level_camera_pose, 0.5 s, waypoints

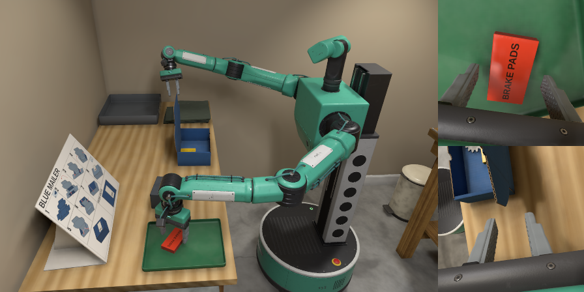R -222 645 1592, 16 85 -49, -99 15 -6, 35. L -136 843 792, 0 100 1, -91 -1 42, 78. Base. Camera 880, 1 52 86, 100 -2 0
R444661648516585451401515494035 L466711448500600501409499542078 B500500500

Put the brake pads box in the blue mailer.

L466715448499600500409499543072
